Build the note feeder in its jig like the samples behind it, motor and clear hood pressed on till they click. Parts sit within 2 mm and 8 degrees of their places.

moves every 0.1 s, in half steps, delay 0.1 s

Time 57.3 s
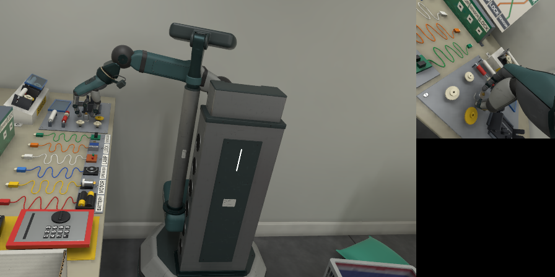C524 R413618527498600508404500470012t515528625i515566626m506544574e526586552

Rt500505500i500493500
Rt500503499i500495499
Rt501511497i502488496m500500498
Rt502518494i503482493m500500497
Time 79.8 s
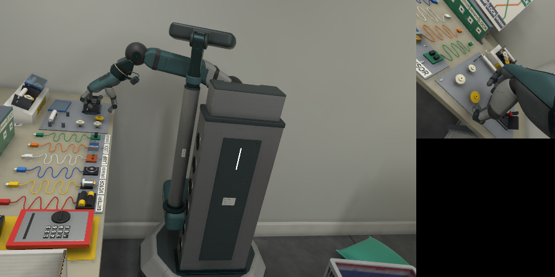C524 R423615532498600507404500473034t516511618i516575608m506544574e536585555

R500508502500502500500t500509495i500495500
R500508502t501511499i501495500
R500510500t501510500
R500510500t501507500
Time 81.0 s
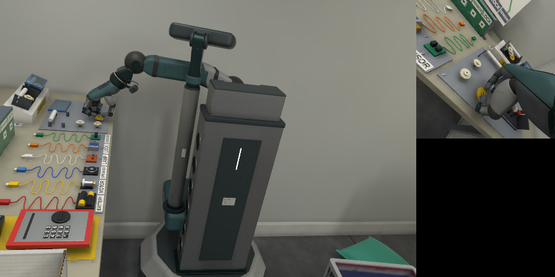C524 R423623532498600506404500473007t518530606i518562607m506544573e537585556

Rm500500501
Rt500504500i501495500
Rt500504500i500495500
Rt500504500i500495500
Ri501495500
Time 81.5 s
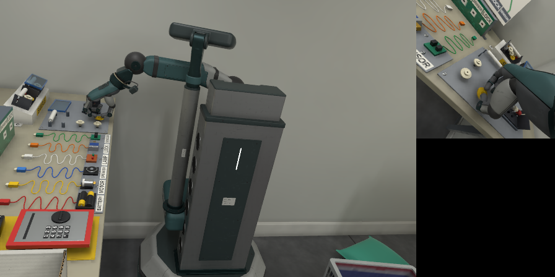C524 R423623532498600506404500473002t518534606i518559608m506543574e537585556

Rt500497500i501495500
Ri501495500
Rt500501499i500499499m500500499
Rt500503499i500499498m500500497
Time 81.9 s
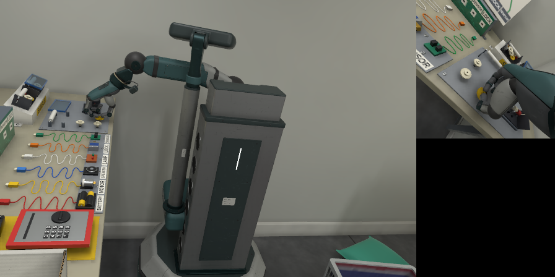C524 R423623532498600506404500473001t518533606i519554608m506543574e537585556

hold
Rt500503499i500497499m500500497
Rm500500497
Rm500500497
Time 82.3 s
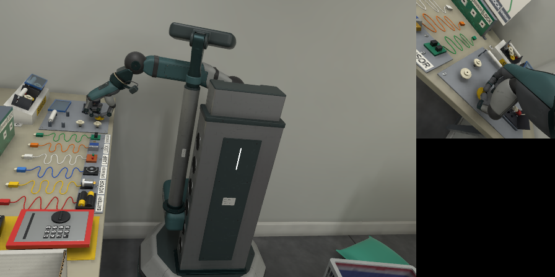C524 R423623532498600506404500473000t518535606i519555607m506544571e537585556

Rm500500497
hold
hold
R500490500
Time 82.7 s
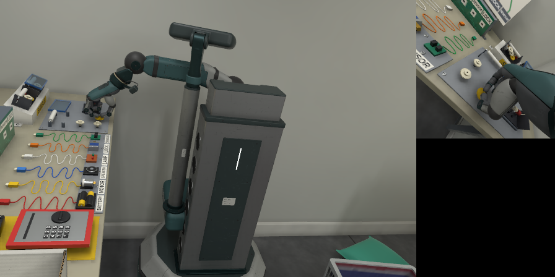C524 R423623532498600506404500473000t517535606i519555608m506544568e537585556

R500474502
R498456508500502500500
R492448520500504502500
R481464546502510502500
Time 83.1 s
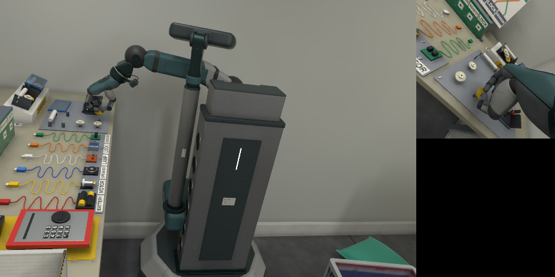C524 R423616533498600507403500475000t518535606i519554608m506544567e536585556

R469486573502514502500
R464498585504516502500
R466500587504516504500
R466504583504516504500
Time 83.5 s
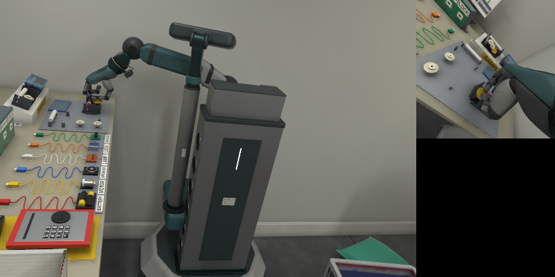C524 R416613548498600508401499484000t517535606i519554608m506544567e531585555

R471508575504512504500
R481518550502508502500
R492522526
R498516510
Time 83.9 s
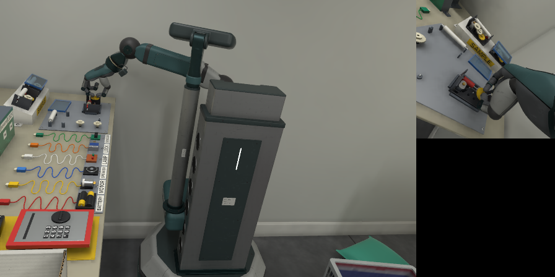C524 R411615560497599510400497492000t517535606i519554608m506544567e527586556

hold
hold
R500500502500500500500
hold
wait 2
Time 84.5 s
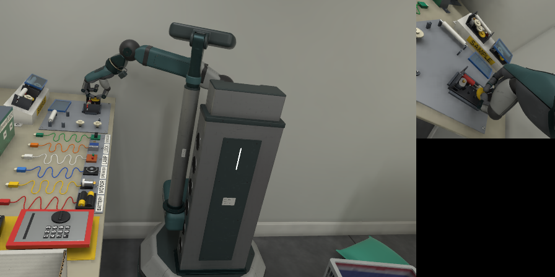C524 R411617561496599510400497492000t517535606i519554608m506544567e528586556

R500504500
R500508500500500498500
R500512500
R500516500
R502518500
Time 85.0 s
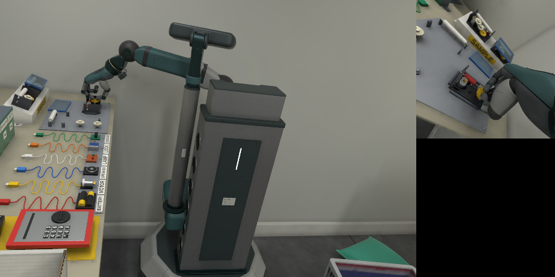C524 R411619561497599510400498492000t517535606i519554608m506544567e527586557

R502516500
R500510500i500498499m500500499
Rt500502499
Rm500500501
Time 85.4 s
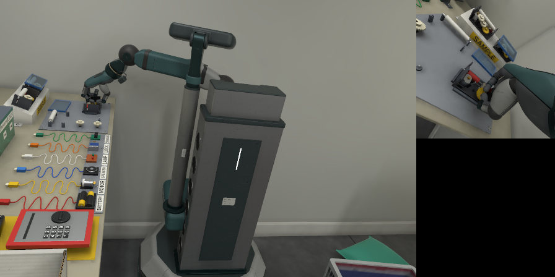C524 R411622561497599510400498492000t517535606i519554608m506544567e528586556

Rm500500501
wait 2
Rt500501499i500499499
Rt501500500i500499500
Rt500498500i500502500
Rt500495501i500505500
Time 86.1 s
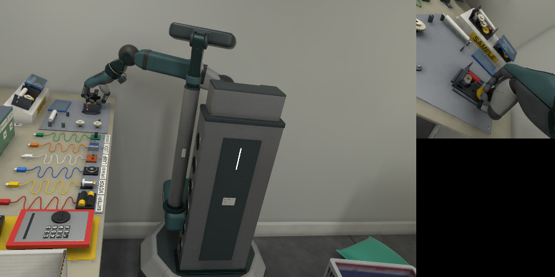C524 R411622561497599510400498492000t518535606i519554608m506544568e528586556

Rt499495500i499505500
Rt500499500
hold
hold
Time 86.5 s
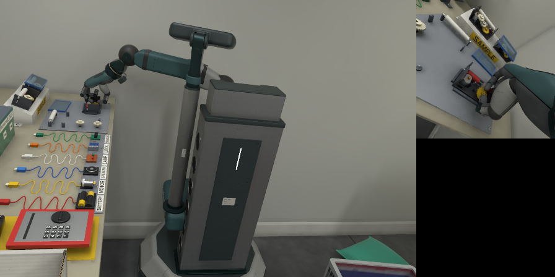C524 R411622561497599510400498492006t517530607i518559608m506544568e528586556

Ri500502501
hold
hold
hold
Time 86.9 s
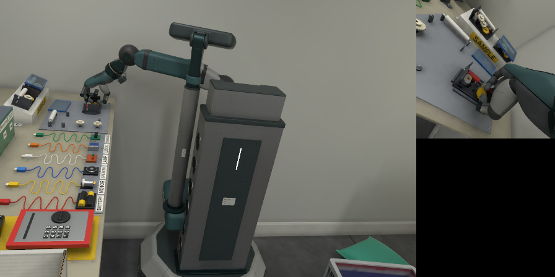C524 R411622561497599510400498492005t518531606i518559608m506544568e528586556

hold
R500486500i499501500
R502470498t500498500i499506500m500500501
R508462480500496500500i499505500m500500504
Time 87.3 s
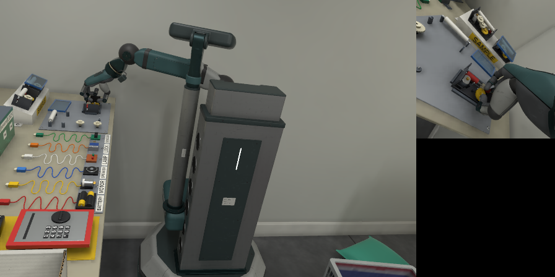C524 R411620561497599510400498492006t518531606i518561608m506544568e528586556

R513464460498494500500t500499500i500503500m500500505
R519476438496492498500m500500504
R525492422494490498500i500499500m500500503
R528500411494488498500
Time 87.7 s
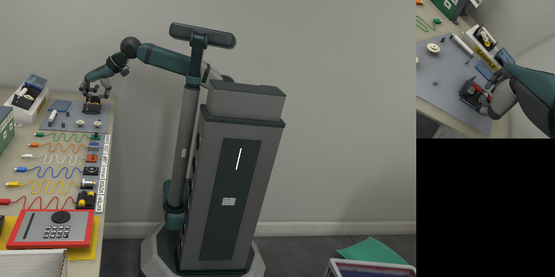C524 R414614551497600508401498487009t518530606i518565608m506543573e529586556

R530502409494488498500
R528502407494488496500
R528502409494486496500
R526502411494488498500
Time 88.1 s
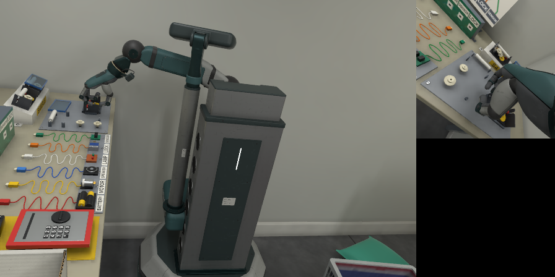C524 R420614535498600504402499479009t518530606i518564608m506543574e533585555

R526504419494488498500
R519512442496492498500
R511516466498496498500
R506510482
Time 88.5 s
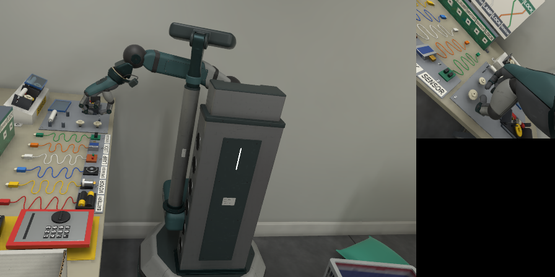C524 R425616519500600501404500471009t518530606i518564608m506543574e534585555

hold
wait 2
R500500500500500500500
hold
hold
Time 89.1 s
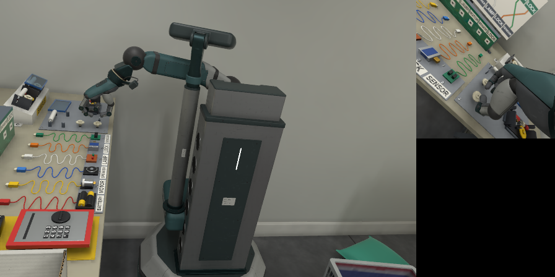C524 R425617518500600500404500471009t518530606i518564608m506543574e534585555

R502512498
R504522498
R504522498
R502518500
